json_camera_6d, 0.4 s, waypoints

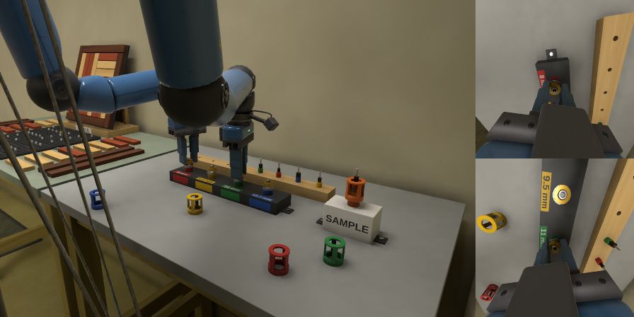R 2 32 850, 0 95 30, 35 -28 89, 23. L -141 -1 955, 0 95 30, 82 -17 54, 24. Base. Camera 1203, 0 -95 -30
{"right": {"position": [0.002, 0.032, 0.850], "rotation": [-0.938, -0.107, 0.329, 0.346, -0.282, 0.895], "gripper": 0.023}, "left": {"position": [-0.141, -0.001, 0.955], "rotation": [-0.566, -0.249, 0.786, 0.824, -0.166, 0.541], "gripper": 0.024}, "base": [0.000, 0.000, 0.000]}

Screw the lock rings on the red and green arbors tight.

{"right": {"position": [0.002, 0.032, 0.851], "rotation": [-0.320, -0.285, 0.904, 0.947, -0.093, 0.306], "gripper": 0.000}, "left": {"position": [-0.140, -0.001, 0.955], "rotation": [0.280, -0.284, 0.917, 0.960, 0.085, -0.267], "gripper": 0.000}, "base": [0.000, 0.000, 0.000]}
